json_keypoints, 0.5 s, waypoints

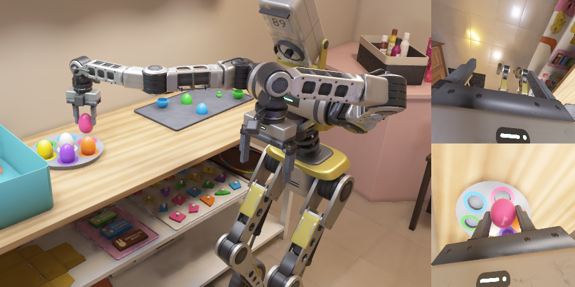R 415 -638 105, 0 0 -100, -57 82 0, 51. L 499 236 328, 0 0 -100, 0 -100 0, 110. Base. Camera 1287 796 882, -66 -60 -46, -69 72 5
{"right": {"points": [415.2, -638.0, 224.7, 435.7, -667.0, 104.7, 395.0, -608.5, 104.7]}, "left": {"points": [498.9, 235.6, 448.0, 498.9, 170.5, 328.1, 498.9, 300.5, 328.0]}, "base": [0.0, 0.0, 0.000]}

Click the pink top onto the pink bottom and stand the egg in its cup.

{"right": {"points": [414.4, -639.6, 197.0, 432.3, -664.9, 77.0, 396.8, -613.9, 77.1]}, "base": [0.0, -0.1, 0.000]}
